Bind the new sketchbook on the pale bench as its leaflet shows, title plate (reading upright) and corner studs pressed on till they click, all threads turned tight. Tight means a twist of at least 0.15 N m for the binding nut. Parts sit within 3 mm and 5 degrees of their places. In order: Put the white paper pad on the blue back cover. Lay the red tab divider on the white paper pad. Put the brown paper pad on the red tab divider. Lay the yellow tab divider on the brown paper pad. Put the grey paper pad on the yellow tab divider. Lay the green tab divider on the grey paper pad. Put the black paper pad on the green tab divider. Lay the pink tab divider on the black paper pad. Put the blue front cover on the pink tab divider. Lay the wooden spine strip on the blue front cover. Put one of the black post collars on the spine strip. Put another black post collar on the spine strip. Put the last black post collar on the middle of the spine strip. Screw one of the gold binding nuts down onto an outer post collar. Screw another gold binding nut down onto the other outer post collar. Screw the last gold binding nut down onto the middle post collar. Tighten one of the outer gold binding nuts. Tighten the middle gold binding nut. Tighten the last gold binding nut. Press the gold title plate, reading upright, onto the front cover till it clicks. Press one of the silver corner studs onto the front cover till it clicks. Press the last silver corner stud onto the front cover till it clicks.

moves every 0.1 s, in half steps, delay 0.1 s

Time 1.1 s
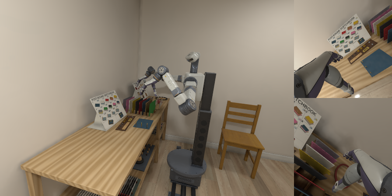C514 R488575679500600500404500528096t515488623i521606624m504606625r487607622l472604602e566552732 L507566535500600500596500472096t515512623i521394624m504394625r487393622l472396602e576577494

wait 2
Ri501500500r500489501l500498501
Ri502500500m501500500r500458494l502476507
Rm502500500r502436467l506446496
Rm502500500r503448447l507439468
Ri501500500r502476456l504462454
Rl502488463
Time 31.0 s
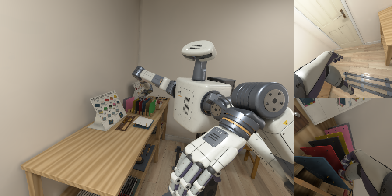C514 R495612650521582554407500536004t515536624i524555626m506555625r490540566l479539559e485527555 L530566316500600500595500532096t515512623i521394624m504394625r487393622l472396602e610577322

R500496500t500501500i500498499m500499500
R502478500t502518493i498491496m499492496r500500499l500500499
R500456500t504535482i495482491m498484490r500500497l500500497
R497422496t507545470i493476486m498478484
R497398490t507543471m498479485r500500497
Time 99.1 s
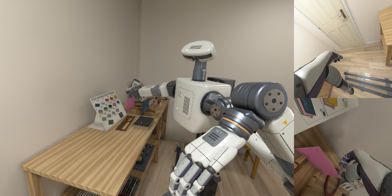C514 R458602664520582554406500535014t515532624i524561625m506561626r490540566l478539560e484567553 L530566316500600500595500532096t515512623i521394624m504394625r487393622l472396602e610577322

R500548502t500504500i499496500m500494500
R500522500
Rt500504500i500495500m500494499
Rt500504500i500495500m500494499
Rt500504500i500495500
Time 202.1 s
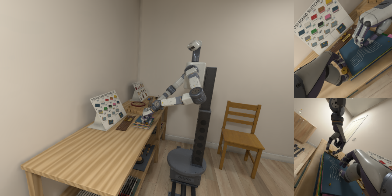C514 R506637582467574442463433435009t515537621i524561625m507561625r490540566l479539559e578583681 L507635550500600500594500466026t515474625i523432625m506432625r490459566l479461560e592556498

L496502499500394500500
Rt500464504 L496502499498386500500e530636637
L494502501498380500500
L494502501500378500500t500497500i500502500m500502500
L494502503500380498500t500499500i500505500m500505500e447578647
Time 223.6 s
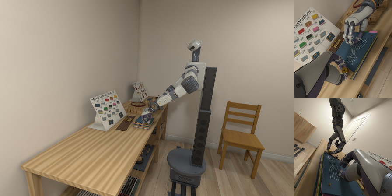C514 R506637582467574442463433435009t515538622i524561625m507561625r490540566l479539559e578583681 L507635550500600500571500429015t514469624i523438625m507440625r491459557l479460552e575536494

L498502500500530498500
L498504500500530500500
L498502500500530500500t506465483r500499499l500499499
L498502500500530500500
L498502500500530500500
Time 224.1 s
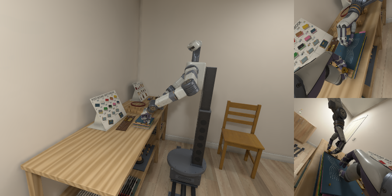C514 R506637582467574442463433435009t515538622i524561625m507561625r490540566l479539559e578583681 L507635550500600500551500414014t514468624i523438625m507440625r490458556l478458551e576541495

L498502500500530500500
L498502500500530498500
L498502500500528498500
L498502500500528500500
L500502500500530500500
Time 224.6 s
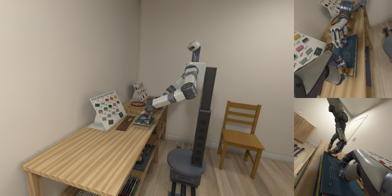C514 R506637582467574442463433435009t515538622i524561625m507561625r490540566l479539559e578583681 L507635550500600500528500404014t514469624i523438625m507440625r490458556l478458551e576548497

L500502498500524498500
hold
hold
hold
hold
Lt504473489i498515495m499512495r500499500
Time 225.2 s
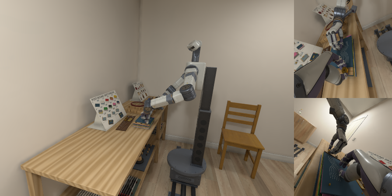C514 R506637582467574442463433435009t516538622i524561625m507561625r490540566l479539559e578583681 L507635550500600501515500401015t514469624i523438625m506439625r490457556l478458551e575551499

Lt501490497i500505498m500504498r500499500
Lt500501500i500499500m500499500r500501500
Lt500503500i500497500m500497500r500501500
L498504498t500504500i499496500m500496500
L498504498
Li500499500
Lm500499500r500501502l500501502
Lt501500500i501500500m500499500r500501503l500501503
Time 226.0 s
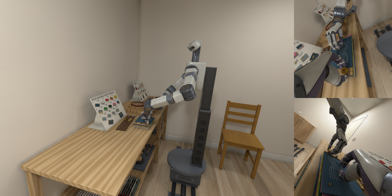C514 R506637582467574442463433435009t515538622i524561625m507561625r490540566l479539559e578583681 L507635550501600500515500401024t514473624i523433625m507435625r490458556l478458551e575551499

Lm500499500r500501507l501502506
Lm500499500r500501506l500501504
Ll500500503
Lr500500502l500500502
Lr500500502
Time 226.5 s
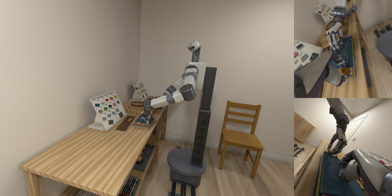C514 R506637582467574442463433435009t515538622i524561625m507561625r490540566l479539559e578583681 L507635550501600500515500401025t515474624i524433625m507433625r490460563l478460557e575551499

L496502499500480500500r500500502
L498502498500446500500l501500501e515452478
L498504498498418500500
L498502498500424502500l500500501e487418480
L498502500500444502500l500501501
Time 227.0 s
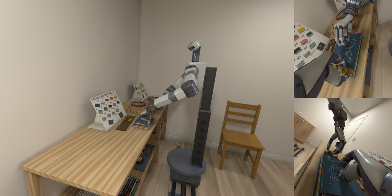C514 R506637582467574442463433435009t515538622i524561625m507561625r490540566l479539559e578583681 L507635550501600499551499414025t515473624i524433625m507433625r490460566l479460559e576544496

L498502498500458500500
L498502502502462500500e501484496
L496502503502464500500
L498504500502464500500e540536496
L496502499500464500500
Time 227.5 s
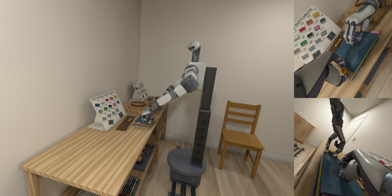C514 R506637582467574442463433435009t515538622i524561625m507561625r490540566l479539559e578583681 L507635551500600500577500436025t515473624i524433625m507433625r490460566l479461559e574535494

L498504498500450500500e576582507
L496502499500430500500e592612523
L495502497500412500500
L495500495498394500500e595666585
Rt499466504 L495502497498380500500
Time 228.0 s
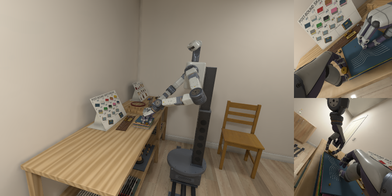C514 R506637582467574442463433435009t515538622i524561625m507561625r490540566l479539559e578583681 L507635550500600501599500486025t515473624i524433625m507433625r490460566l479461559e593557498

L494502501498372500500
L494504503500370500500t500498500i500503500m500503500e490634651
L495502505500368500500t500497500i500505500m500505500
L496502503500370498500t500501500e437582649
L496502503500368498500i500505500m500505500
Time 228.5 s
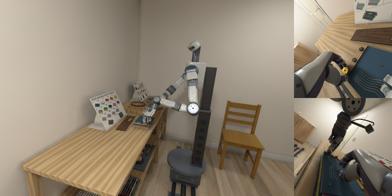C514 R506637582467574442463433435009t515537622i524561625m507561625r490540566l479539559e578583681 L507635549499600501558500582021t514473624i524437625m507437625r490460566l479461559e600593531

L494502503498374498500i500505500m500505500
L493504507498410498500t501500500i500505500m500505500
L493504505500458498500i499500500m500505500
Rt498465503 Lt501496500i499504499m500502499
Lt502482496i498510497m499508496r500500498l500499498
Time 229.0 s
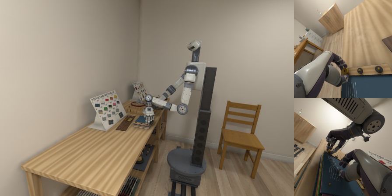C514 R506637582467574442463433435009t516537622i524561625m507561625r490540566l479539559e578583681 L508635550499600500487500599019t515475624i524440626m507442626r490460566l479461559e585602558

L494502503500502498500t503470489i497516493m499513492r500500497l501500497
L494502503t502475492i498514495m499512494l501499497
Lt503474491i497517494m499514494r500500497l501499498
L494502501500518500500t504469488i497520492m498516492r500500497l500500498
L494502501502560500500t505466486i496521491m498518491l500500498
